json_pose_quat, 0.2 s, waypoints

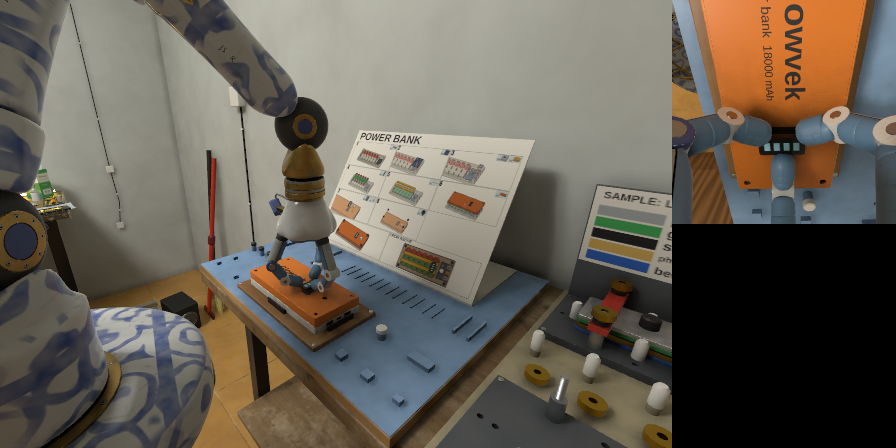R 401 78 912, 1 -1 -100, 94 -35 1, 21, tips 0 -19 132, 17 9 132, -16 9 132. Base. Camera 197 -349 1184, 48 81 -33, 86 -51 -1
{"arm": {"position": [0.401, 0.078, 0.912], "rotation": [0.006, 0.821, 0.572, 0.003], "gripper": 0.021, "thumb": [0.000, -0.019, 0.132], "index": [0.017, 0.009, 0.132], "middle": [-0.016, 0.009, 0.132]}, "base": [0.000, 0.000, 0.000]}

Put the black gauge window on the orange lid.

{"arm": {"position": [0.402, 0.079, 0.911], "rotation": [0.000, 0.826, 0.564, -0.003], "gripper": 0.006, "thumb": [0.000, -0.017, 0.131], "index": [0.013, 0.008, 0.130], "middle": [-0.012, 0.007, 0.131]}}
